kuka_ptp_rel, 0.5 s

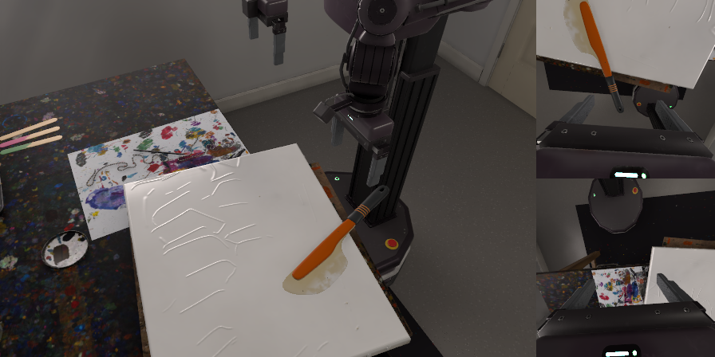R joints 151 -3 -123 105 -36 51 -156, 367 64 263, 0 0 -100, 0 100 0, 110. L joints 0 121 -3 127 -68 24 130, 338 381 180, 0 0 -100, 0 -100 0, 110. Torso joints 747. Camera 753 858 763, -30 -62 -72, -90 45 -1

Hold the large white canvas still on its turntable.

R: PTP_REL {A1 -2.13, A2 2.42, A3 0.89, A4 1.65, A5 -0.38, A6 -3.45, A7 5.59}
R: GRIP(70.0)
L: PTP_REL {A1 4.06, A2 -1.54, A3 -3.31, A4 1.78, A5 0.11, A6 -2.70, A7 0.40}
L: GRIP(70.0)
